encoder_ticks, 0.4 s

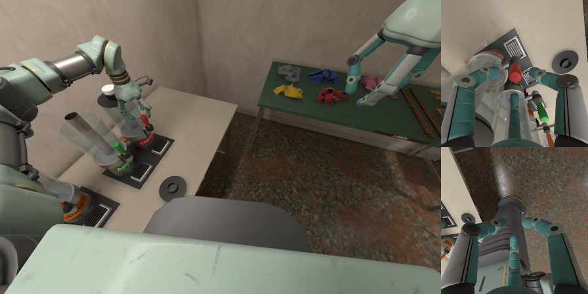R joints 126 50 -87 109 -112 142 -25, 383 -252 1353, 0 0 -100, -82 -58 0, 32, tips 0 -24 147, 21 12 146, -21 12 146. L joints 94 52 -97 74 -120 105 -115, 563 408 1089, 0 0 -100, -25 -97 0, 58, tips 0 37 146, 32 -18 147, -32 -18 146. Torso joints 501. Base. Camera 100 8 1526, 58 6 -81, 10 -100 0
3480,2612,1063,3285,770,3666,1763,32,0,-24,147,21,12,146,-21,12,146,3121,2637,943,2894,687,3244,736,58,0,37,146,32,-18,147,-32,-18,146,501,0,0,2048

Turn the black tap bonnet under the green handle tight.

3480,2612,1063,3285,770,3666,1763,32,0,-24,147,21,12,147,-20,13,146,3087,2632,945,2899,679,3211,763,58,0,37,146,31,-18,147,-32,-19,146,501,0,0,2048
